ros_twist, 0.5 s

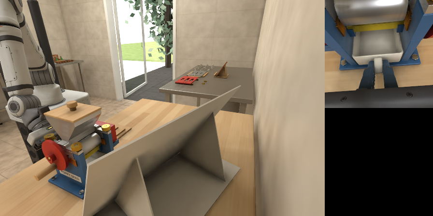R 544 -268 882, 72 -1 -70, -2 -100 0, 14. Base. Camera 1023 -554 1245, -39 83 -39, 91 41 -2

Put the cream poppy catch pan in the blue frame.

twist: {linear: {x: 0.014, y: 0.002, z: -0.001}, angular: {x: 0.00, y: 0.00, z: 0.00}}
gripper: {position: 0.000}
cmd_vel: {linear: {x: 0.000, y: 0.000}, angular: {z: 0.000}}
